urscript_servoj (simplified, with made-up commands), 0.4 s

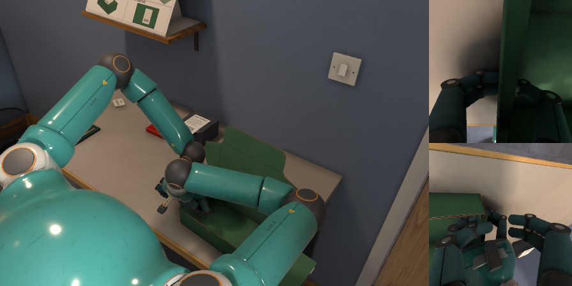R joints 103 27 -79 114 55 -73 14, 403 141 81, 31 38 -87, -22 92 32, 23, tips 0 -21 130, 12 20 130, -12 19 130. L joints 130 46 -128 109 -79 42 -14, 448 117 4, 0 0 -100, -2 -100 0, 5, tips 0 13 129, 12 -9 129, -12 -9 129. Torso joints 407. Base. Camera -128 -407 871, 63 49 -61, 63 -78 2
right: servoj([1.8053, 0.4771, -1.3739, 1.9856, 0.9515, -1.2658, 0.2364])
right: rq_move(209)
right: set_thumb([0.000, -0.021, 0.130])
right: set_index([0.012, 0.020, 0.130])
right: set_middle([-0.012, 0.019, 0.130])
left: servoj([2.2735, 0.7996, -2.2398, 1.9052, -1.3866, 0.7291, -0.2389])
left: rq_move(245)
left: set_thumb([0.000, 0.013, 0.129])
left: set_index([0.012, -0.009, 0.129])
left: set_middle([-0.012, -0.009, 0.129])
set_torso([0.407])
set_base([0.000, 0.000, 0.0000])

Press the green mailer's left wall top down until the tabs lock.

right: servoj([1.7818, 0.4878, -1.3823, 1.9789, 0.9372, -1.2388, 0.2296])
right: rq_move(159)
right: set_thumb([0.000, -0.045, 0.138])
left: servoj([2.2696, 0.7956, -2.2407, 1.9013, -1.3874, 0.7278, -0.2382])
left: rq_move(255)
left: set_thumb([0.000, 0.010, 0.128])
left: set_index([0.012, -0.006, 0.129])
left: set_middle([-0.012, -0.005, 0.127])
set_torso([0.406])
set_base([0.000, 0.000, -0.0003])
